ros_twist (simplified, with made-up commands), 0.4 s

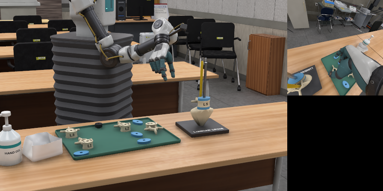R 511 -306 234, 36 -4 -93, -6 -100 2, 37, tips 15 11 124, 15 83 125, 6 43 74, -10 40 66, -21 39 60. Base. Camera 1070 -1768 575, -40 88 -26, 91 42 1

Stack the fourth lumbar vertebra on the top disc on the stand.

twist: {linear: {x: -0.092, y: -0.030, z: -0.179}, angular: {x: 0.00, y: 0.00, z: -1.13}}
gripper: {position: 0.038}
thumb: {thumb_x: -0.001, thumb_y: -0.003, thumb_z: 0.000}
index: {index_x: 0.000, index_y: 0.000, index_z: 0.000}
middle: {middle_x: 0.000, middle_y: 0.000, middle_z: 0.000}
ring: {ring_x: 0.000, ring_y: 0.000, ring_z: 0.000}
little: {little_x: 0.000, little_y: 0.000, little_z: 0.000}
cmd_vel: {linear: {x: 0.000, y: 0.000}, angular: {z: 0.000}}
